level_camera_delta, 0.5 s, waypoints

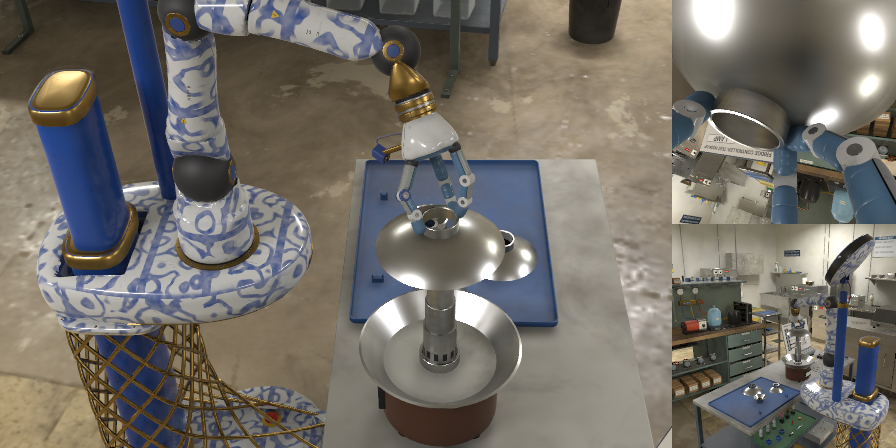R 120 910 1104, 30 80 -51, 86 0 51, 36, tips 0 -62 146, 7 5 145, -6 4 146. Base. Camera 2123, -4 64 77, 100 6 0

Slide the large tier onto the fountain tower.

R501637502500500501485t501515500i495493497m507488493 B500500500
